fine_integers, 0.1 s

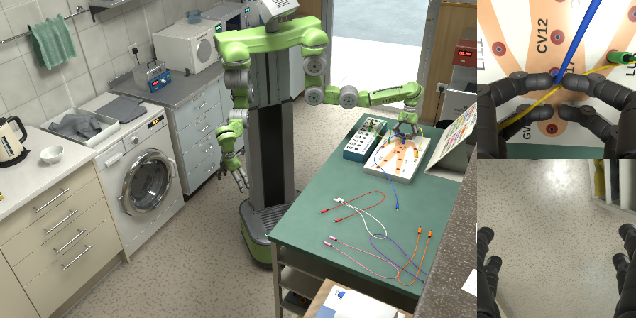R 398 -341 912, -2 3 -100, 87 48 0, 126, tips 18 -74 147, 18 74 147, -18 74 147, -18 -74 147. L 331 586 861, 14 -15 -98, -73 -68 0, 7, tips 18 12 129, 18 -11 129, -18 -10 130, -18 10 130. Base. Camera 1905 -635 2111, -80 17 -57, 27 96 -9
39818,-34133,91152,-15788,-26780,-264,12610,1842,-7388,14665,1842,7371,14671,-1842,7371,14671,-1842,-7372,14670,33132,58576,86068,27934,-12153,2957,689,1848,1182,12935,1842,-1106,12899,-1842,-1021,12956,-1842,960,12955,0,0,0

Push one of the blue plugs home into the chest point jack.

39828,-34130,91162,-15784,-26780,-288,12610,1842,-7381,14669,1842,7362,14675,-1842,7362,14675,-1842,-7362,14675,33158,58590,87634,27658,-12767,3038,1850,1848,1788,13075,1842,-1834,13081,-1842,-1785,13079,-1842,1631,13031,-9,5,2
